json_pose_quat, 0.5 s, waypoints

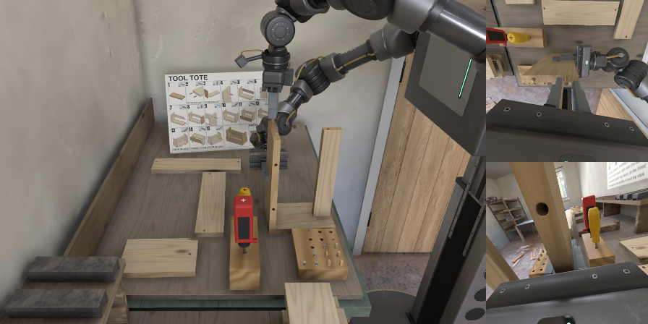R 530 -21 175, 0 100 0, 100 0 -1, 18. L 531 -61 350, 0 0 -100, -25 -97 0, 20. Base. Camera 663 854 741, -5 -86 -51, -100 6 1
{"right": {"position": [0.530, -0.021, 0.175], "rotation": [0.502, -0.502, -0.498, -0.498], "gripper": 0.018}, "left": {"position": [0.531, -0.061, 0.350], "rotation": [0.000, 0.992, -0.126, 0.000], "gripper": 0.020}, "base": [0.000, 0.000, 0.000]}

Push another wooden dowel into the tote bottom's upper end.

{"right": {"position": [0.530, -0.021, 0.174], "rotation": [0.503, -0.504, -0.496, -0.496], "gripper": 0.000}, "left": {"position": [0.534, -0.045, 0.342], "rotation": [0.001, 0.992, -0.124, -0.002]}}
